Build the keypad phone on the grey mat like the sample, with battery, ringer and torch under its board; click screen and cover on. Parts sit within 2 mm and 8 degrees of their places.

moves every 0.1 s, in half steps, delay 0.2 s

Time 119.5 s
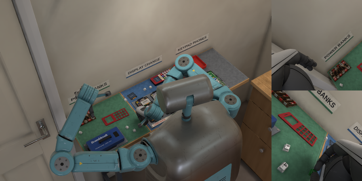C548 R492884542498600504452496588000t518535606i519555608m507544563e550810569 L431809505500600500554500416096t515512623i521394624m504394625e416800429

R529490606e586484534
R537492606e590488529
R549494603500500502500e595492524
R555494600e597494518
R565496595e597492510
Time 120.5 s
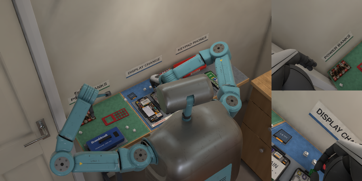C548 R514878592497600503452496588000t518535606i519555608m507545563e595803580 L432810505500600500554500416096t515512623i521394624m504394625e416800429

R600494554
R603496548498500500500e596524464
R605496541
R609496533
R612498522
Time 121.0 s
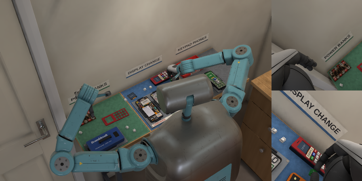C548 R539876609497600503451496587000t518535606i519555608m507545563e622806574 L431809505500600500554500416096t515512623i521394624m504394625e416800429

R614500514
R614502508
R613502501
R612506497
R605508493498498500500
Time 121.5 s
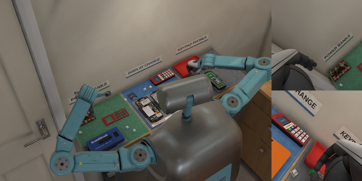C548 R569876615496600502451496587000t518535606i519555608m507545563e645813558 L431809505500600500554500416096t515512623i521394624m504394625e416800429

R588512493
R568514492
R542514496
R521512499
R506508500
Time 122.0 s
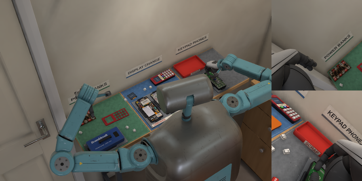C548 R594878614496600502450497587000t518535606i519555608m507545563e658821541 L432809505500600500554500416096t515512623i521394624m504394625e416800429

hold
hold
hold
R500504498
R500506498498502500500
R503510497498506501500
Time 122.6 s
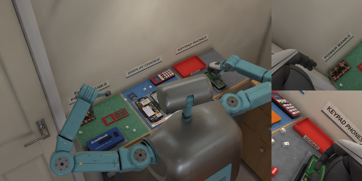C548 R597880614497600502450497587000t518535606i519555608m507545563e659821539 L431809505500600500554500416096t515512623i521394624m504394625e416800429

R503512495496506501500
R503514495496506501500
R503514497498504501500
R500512498
R500510498
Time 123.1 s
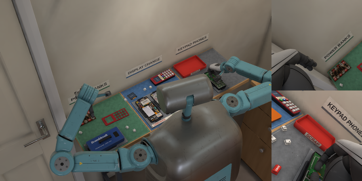C548 R597883613496600499454499589000t518535606i519555608m507545563e659821539 L431809505500600500554500416096t515512623i521394624m504394625e416800429

R500506500
R500504500
R500502500
hold
hold
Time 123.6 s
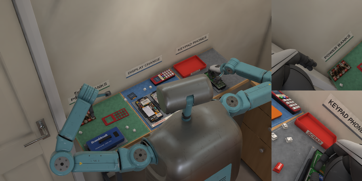C548 R597885613496600499454499589000t518535606i519555608m507545563e659821539 L431809505500600500554500416096t515512623i521394624m504394625e416800429

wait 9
Rt501504498i500497498
Rt500501500i500499500
Rt500499500i500501500
Rt500498500i500502500
Rt500497500i500503500
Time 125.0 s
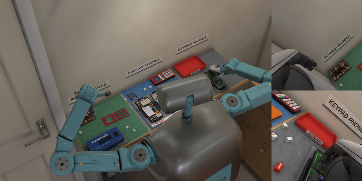C548 R597885613496600499454499589000t518535606i519555608m507545563e659821539 L431809505500600500554500416096t515512623i521394624m504394625e416800429

Ri500505500m500499504
Rt500499500i499504500m500498507
Rm500499509
Rt500501500
R500496500m499500505
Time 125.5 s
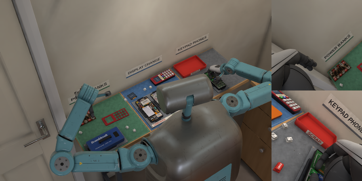C548 R597885613496600499454499589005t518532606i518560608m507543567e659821539 L431809505500600500554500416096t515512623i521394624m504394625e416800429

R500488500
R496482501500496500500
R491480502500492500500t500499500i500501500
R483480502500484500500m500501501
R475484502500478500500
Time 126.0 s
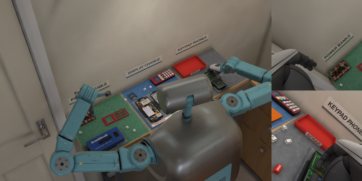C548 R597883613496600499453499588004t518533606i518561608m506543574e659821539 L431809505500600500554500416096t515512623i521394624m504394625e416800429

R466492504502470500500
R462498505502466500500
R460500504500464500500
R460500504500462500500
R460500504502462500500
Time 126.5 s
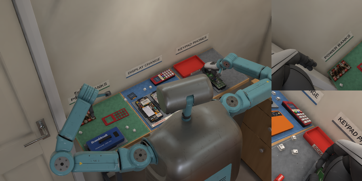C548 R589880613496600498433498574006t518532606i518562608m506544574e656819544 L431809505500600500554500416096t515512623i521394624m504394625e416800429

R462500505501462502500
R460500504501464502500
R460500504502464500500
R460502504500462500500
R462502505500462500500
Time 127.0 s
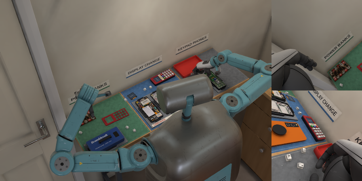C548 R578880614496600498412497547006t518532606i518562608m506544574e650816553 L431809505500600500554500416096t515512623i521394624m504394625e416800429

R462502505502462500500e461482542
R460504504502462500500e457486539
R459502506501464502500e455492538
R460506502500464502500
R464506503502466500500
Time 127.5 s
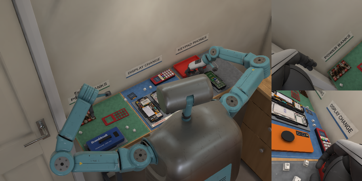C548 R568880615496600497401497514006t518532606i518562608m506544574e640813564 L431809505500600500554500416096t515512623i521394624m504394625e416800429

R468512502502468500500
R474514504501476502500
R481514501500484502500
R492512500500492500500
R496508499
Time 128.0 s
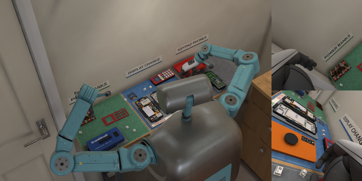C548 R559883616495600497401495487006t518532606i518562608m506544574e628814572 L431809505500600500554500416096t515512623i521394624m504394625e416800429

R500506500
hold
hold
R500500498
R501504494502498500500
R503510488504498501500
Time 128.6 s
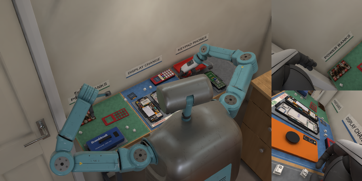C548 R558885616495600497401495485006t518532606i518562608m506544574e626815573 L431809505500600500554500416096t515512623i521394624m504394625e416800429

R504514484
R503516488502500500500
R501516494
R500514498
R500508500
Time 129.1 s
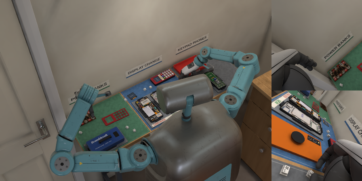C548 R559887613495600499401495484006t518532606i518562608m506544574e628815572 L432809505500600500554500416096t515512623i521394624m504394625e416800429

hold
hold
Rt500503500i500497500
Rt500505500i501495500
Ri501495500
Ri501494500
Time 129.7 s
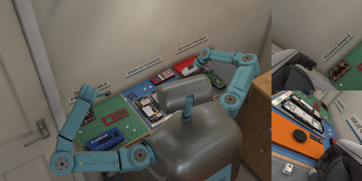C548 R559889613495600499401495484004t518533606i518561608m506544574e628816572 L431809505500600500554500416096t515512623i521394624m504394625e416800429

Rt500498500i500498499
R500502500t500500498i500497497m500500498
Rt501503497i501496496m500500497
Rm500500497
Rt500505498i500496499m500500497
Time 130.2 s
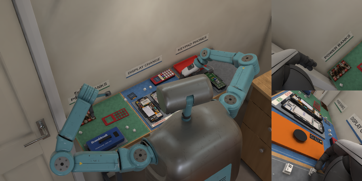C548 R559889613495600499401495484002t518534606i519557607m506544574e628816572 L431809505500600500554500416096t515512623i521394624m504394625e416800429

Rm500500497
Rm500500497
Rm500500497
Rt501503498i501497498m500500497
Rt501502499i501498499m500500497
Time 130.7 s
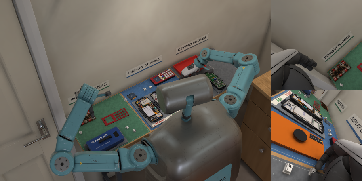C548 R559889613495600499401495484001t517534606i518557608m506544569e628816572 L431809505500600500554500416096t515512623i521394624m504394625e416800429

R500496500i500498499
R500490500500502500500t500502499m501500500
R504484501500506500500m500500501
R508482502500512500500
R512482503500520500500
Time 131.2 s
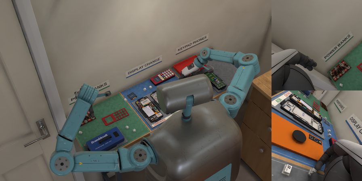C548 R559888613495600499401495485001t518534606i518557608m507544566e629816571 L431809505500600500554500416096t515512623i521394624m504394625e416800429

R514482503500528500500
R519484505500534500500e530484479
R521488505500538500500e531488477
R521492505500540498500e531500475
R521494505500540498500e531506475
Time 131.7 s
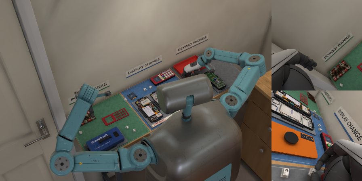C548 R563883614495600500400495508001t518534606i518557608m506544567e635813567 L431809505500600500554500416096t515512623i521394624m504394625e416800429

R521494507500540500500
R521494507500540500500
R521494505498540500500
R521496505498540500500
R521496505500540500500
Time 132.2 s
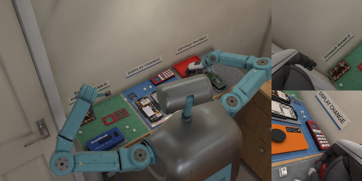C548 R569882616496600502410496543001t518534606i518557608m506544567e643814561 L431809505500600500554500416096t515512623i521394624m504394625e416800429

R521496505500540498500
R521496505500540498500
R521496505500540500500
R523496506500540500500
R523496508500540500500
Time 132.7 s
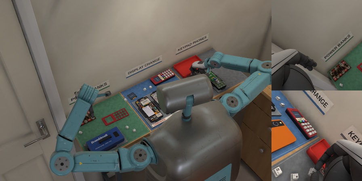C548 R574881618498600503431497572001t518534606i518557608m506544567e647815557 L431809505500600500554500416096t515512623i521394624m504394625e416800429

R521496507500538500500
R521496505500540500500
R521496505500540498500
R521496505500540498500
R519496507500540500500
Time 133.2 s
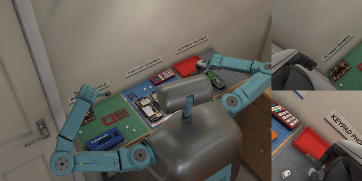C548 R580880620499600503461496592001t518534606i518557608m506544567e649816555 L431809505500600500554500416096t515512623i521394624m504394625e416800429

R521496507500540500500
R521496505500538500500
R522498503500538500500
R522498501500540498500
R520498501500540498500
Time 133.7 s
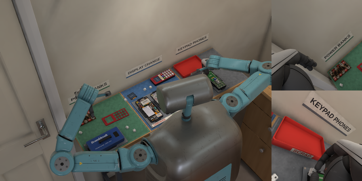C548 R586879621500600504496496600001t518534606i518557608m506544567e648815556 L431809505500600500554500416096t515512623i521394624m504394625e416800429

R521498499500538500500
R524498496500538500500
R525496492500540500500
R523496489499540498500
R523498489499540498500
